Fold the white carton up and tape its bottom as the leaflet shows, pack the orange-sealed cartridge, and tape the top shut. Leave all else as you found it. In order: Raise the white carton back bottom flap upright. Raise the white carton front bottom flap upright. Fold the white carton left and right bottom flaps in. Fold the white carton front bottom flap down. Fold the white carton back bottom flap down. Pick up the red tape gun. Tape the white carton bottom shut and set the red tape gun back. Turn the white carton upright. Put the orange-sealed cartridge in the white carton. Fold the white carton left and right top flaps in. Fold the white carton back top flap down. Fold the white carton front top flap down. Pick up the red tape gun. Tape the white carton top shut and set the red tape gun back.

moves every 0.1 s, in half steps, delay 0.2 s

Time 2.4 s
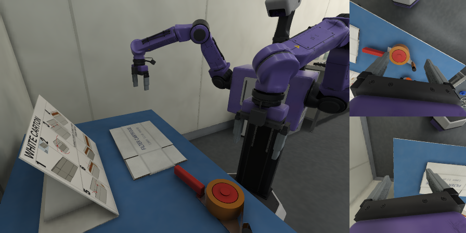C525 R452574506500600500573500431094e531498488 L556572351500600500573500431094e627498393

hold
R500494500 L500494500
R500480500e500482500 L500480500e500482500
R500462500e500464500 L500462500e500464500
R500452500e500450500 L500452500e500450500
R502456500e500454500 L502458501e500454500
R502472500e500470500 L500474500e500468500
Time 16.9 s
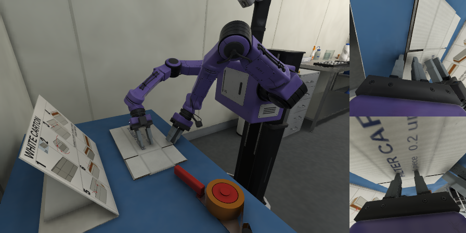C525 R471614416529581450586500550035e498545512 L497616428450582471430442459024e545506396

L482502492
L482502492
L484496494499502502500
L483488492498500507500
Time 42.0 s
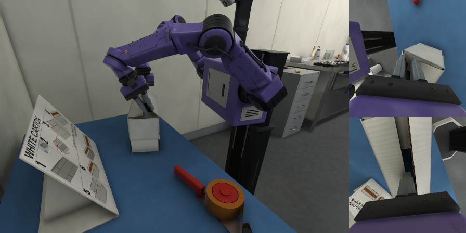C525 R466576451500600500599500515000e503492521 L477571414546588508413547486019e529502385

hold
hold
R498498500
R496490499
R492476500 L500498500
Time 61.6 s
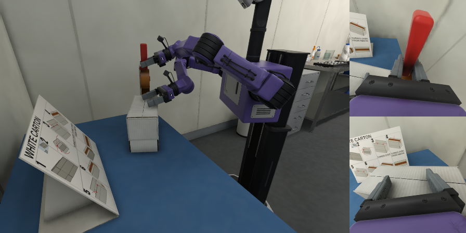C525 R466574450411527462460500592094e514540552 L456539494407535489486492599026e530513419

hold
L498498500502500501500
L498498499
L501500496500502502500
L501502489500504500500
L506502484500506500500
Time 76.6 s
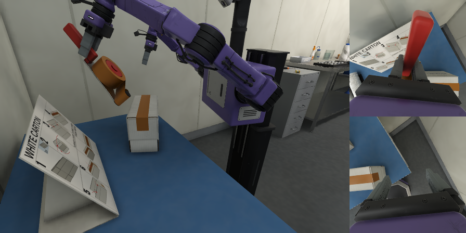C525 R453542530467594495484500599094e520536586 L426519406451587488509518598026e524507384

hold
L495502497
hold
hold
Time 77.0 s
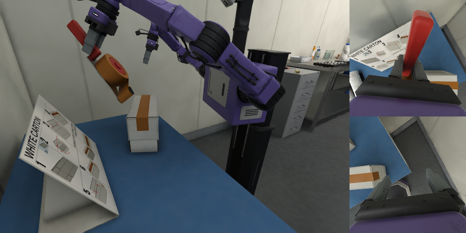C525 R455541532467594495485500599094e521536586 L428517408451586488509519598026e524507385

hold
R508506498494504493460 L521504495499502496500 B500500500
R506516490487510483460 L533518483496506493500
R509532479475518467460 L559536462495510487500
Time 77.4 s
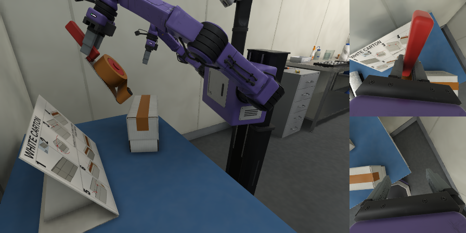C525 R456542532467594494485501599094e521536586 L428518408451586488510519598026e524507384

R513540470468526455500 L583548452492514484500
R518546466463532445500 L604556445491516480500
R520546466462536441500 L609560443491516480500
R518546466464538439460 L609562443490516478500e563522406
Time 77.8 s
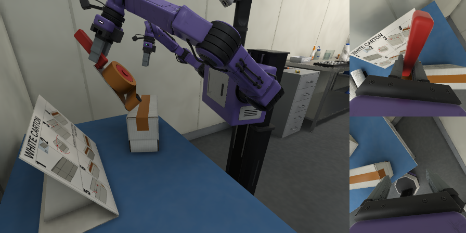C525 R457548528489598481502520598067e519536585 L440525401456589487518522596026e531507368

R516544467466540439466 L609562441490516478500
R514542467472540437500 L609562441490518476500
R515542469473542437500 L609562441490518476500
R515540469477542436500 L611562441488518476500
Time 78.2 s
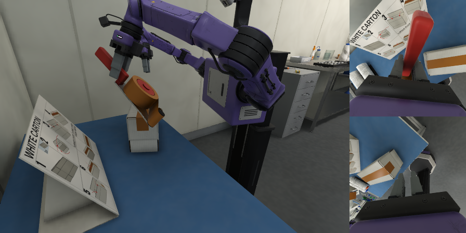C525 R460556522518590460535532588020e517537584 L459537391465593486530525592026e543512352

R513538470479542435500 L611562443488518478500
R511536470484542436500 L609560443488516478500
R509536471486542436500 L609560443490516478500
R509536471487542433500 L609562441490516476500e575552454
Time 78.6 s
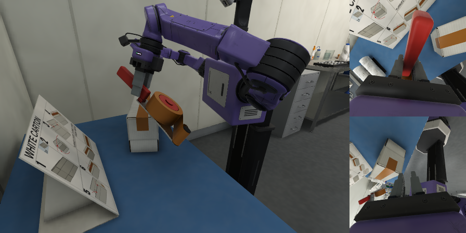C525 R462564515539570440570519569020e516539584 L480549379475595482544527585026e556517341

R507536471489542433500 L609562441490518478500
R505534472491542432500 L609562441488518476500
R504534474493542432500 L609560441488518478500
R502534475493540432500 L607560444488516476500
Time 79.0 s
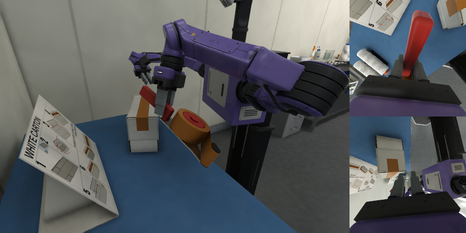C525 R463569511546550427586494550020e515542584 L497559370484596479555526579026e571527333

R500536477495540431500 L604564445490516476500
R498534478497540431500 L587576453491516473500
R498536478496538429500 L567590464493514473500
R498536478496538429500 L543608481496512470500
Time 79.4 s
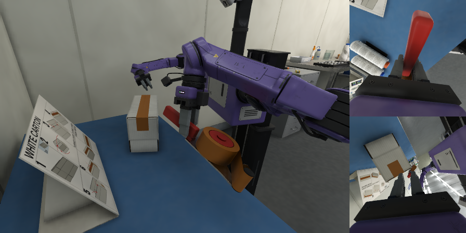C525 R464576506543528414586458529020e516545585 L514570360493596475566523571026e586540330

R496538478498536428500 L523620494498510468500
R495540479501536430500 L512626499499508465500
R495542479501536430500 L508626500500508467500
R494546477499536430500 L508614500501506471500
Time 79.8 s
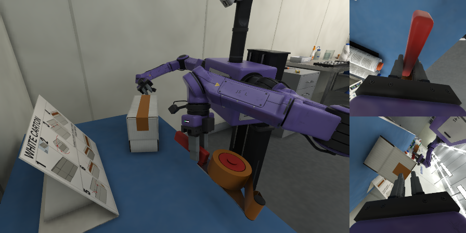C525 R463582502531510406564424513020e518548586 L520591358509596474574512566026e587544329

R496550474499534432500 L506598500500506477500
R496544478500528444500 L504574501
R498536484500520461500 L502556501498502492500
R498520492501510479500 L502540501
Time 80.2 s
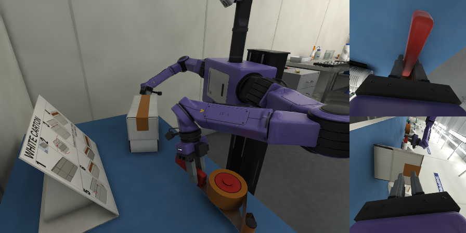C525 R462591497512501401527404502020e520550587 L521611358521594474577500564026e580544329

R500510498500504492500 L502530500
R500502500 L500520500
L500514500498500500534
hold
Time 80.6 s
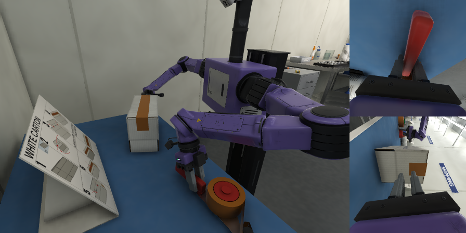C525 R462593497509500400521402502020e520550587 L521616358523593472577500564026e578545329

hold
hold
hold
hold
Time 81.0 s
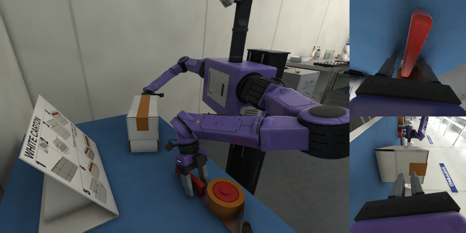C525 R462593497509500400521402502020e520551587 L521617358522594473577501564060e578545329

hold
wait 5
L498484500
L496466501
L494434501502498500500
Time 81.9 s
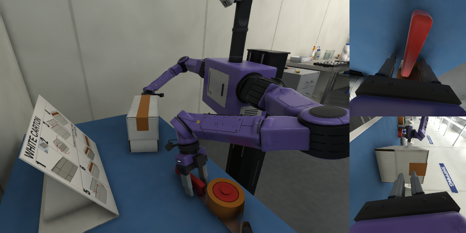C525 R462593497509500400521402502020e520551587 L521615358521594473577501564060e578545329

L493410504
L486398510503488497500
L479402516505476495460e470464505
L471422524508456492500
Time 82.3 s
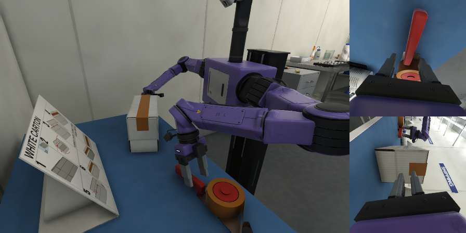C525 R462593497509500400521402502020e520551587 L520602359522594475576500565060e579542329

L467444531510442489500
L465460534511428487500
L467470533511422485500
L469474533510420483500
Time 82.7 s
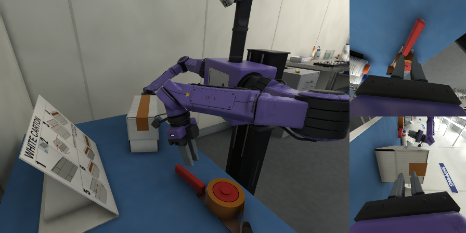C525 R462593497509500400521402502020e520550587 L514591363533594489551492585020e570534331

L471478530507422480500
L471478530507422478500
L471476530506422474500e469482514
L471476530505422472500
